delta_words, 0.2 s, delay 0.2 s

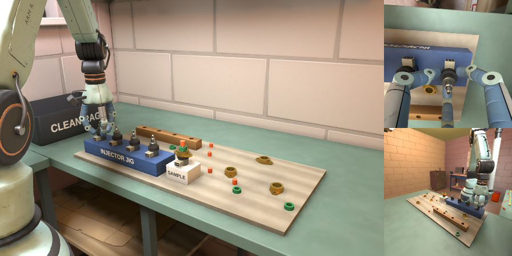R -288 318 913, 0 100 -1, -47 1 88, 30, tips 0 -22 146, 21 12 146, -20 10 146. Base. Camera 398, -1 33 94, 100 2 0

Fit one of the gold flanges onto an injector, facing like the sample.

R up 4 open 9t500496501i502502501m496503501 B500500500
